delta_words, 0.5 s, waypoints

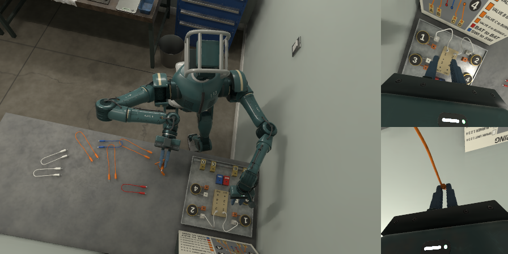R 2 1013 269, -16 23 -96, 99 0 -17, 11. L 378 1181 132, 0 93 -37, -100 0 0, 30. Base. Camera 2203, 11 91 41, 99 -12 0

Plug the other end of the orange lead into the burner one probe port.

R right 3 up 81 near 10 tipnear 7 ccw 2 tipleft 1 close 10 L right 0 B500500500
